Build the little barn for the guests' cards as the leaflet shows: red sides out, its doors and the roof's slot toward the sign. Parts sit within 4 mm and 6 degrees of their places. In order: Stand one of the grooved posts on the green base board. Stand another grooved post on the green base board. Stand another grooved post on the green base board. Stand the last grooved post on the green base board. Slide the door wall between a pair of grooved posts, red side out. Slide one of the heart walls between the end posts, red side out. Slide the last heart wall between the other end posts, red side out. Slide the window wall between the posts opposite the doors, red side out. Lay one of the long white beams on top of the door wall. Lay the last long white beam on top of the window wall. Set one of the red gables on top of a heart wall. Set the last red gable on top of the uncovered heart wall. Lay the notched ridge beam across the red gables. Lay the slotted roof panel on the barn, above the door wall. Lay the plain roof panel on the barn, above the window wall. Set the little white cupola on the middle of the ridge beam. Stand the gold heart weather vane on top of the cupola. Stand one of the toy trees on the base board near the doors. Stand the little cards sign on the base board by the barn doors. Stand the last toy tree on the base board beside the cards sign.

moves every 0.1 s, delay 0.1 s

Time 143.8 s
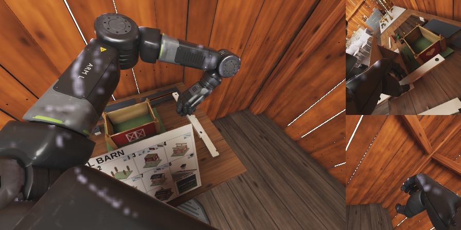C552 R626533293510586549518450584040t515520624i521574625m504574625r488575622l473577609e629546184 L516602340500600500593500538017t515468626i522436624m503436623r490460566l478461560e467535337 E522551

L499467500e501472492
L499468500e501474492
L498469500500498500500e499481494
L494471499500496500500e494485496
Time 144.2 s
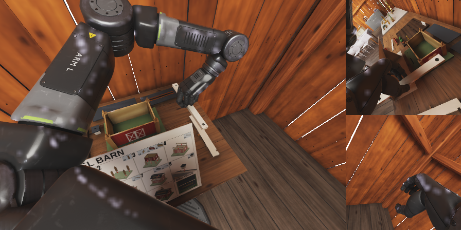C553 R626533293510587549518450585040t515520624i521574625m504574625r488575622l473577609e630546185 L515589340500600500593500538017t515468626i522436624m503436623r490460566l478461560e467525334 E522551

L486477498500491500500
L478482497500485499500
L469489496501478499500
L462494496501473499500e456495501
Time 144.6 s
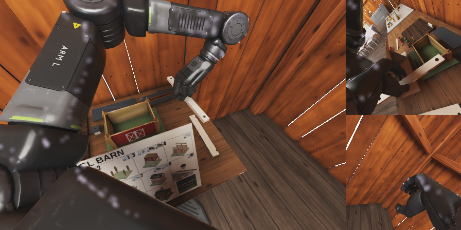C553 R625533293510586549518450584040t515520624i521574625m504574625r488575622l473577609e629546185 L511580339501600501588499548017t515468626i522436624m503436623r490460566l478461560e461520334 E522551

L459498495501470499500e451495498
L458501494501470499500
L459505494501470499500
L459509494501470500500
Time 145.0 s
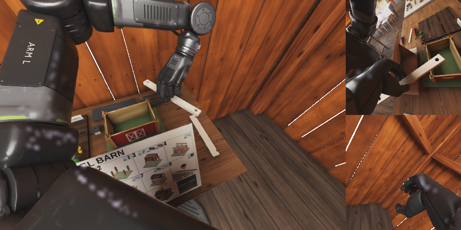C553 R626533293510587549518450585040t515520624i521574625m504574625r488575622l473577609e630546185 L496578337502600503562497578017t515468626i522436624m503436623r490460566l478461560e442518333 E522551

L459517495501470500500
L459526495501470500500
L459534495501470499500
L459538494501470500500
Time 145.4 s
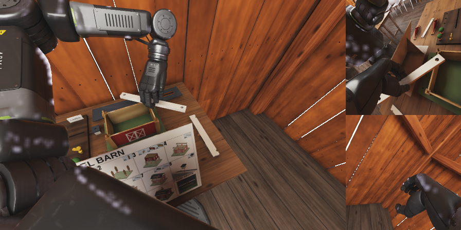C553 R626533293510586549518450584040t515520624i521574625m504574625r488575622l473577609e630546184 L478587335500600506520494598017t515468626i522436624m503436623r490460566l478461560e415527328 E522551

L460540494501470500500
L461540495501471500500
L465537496501474500500
L471533496501478500500
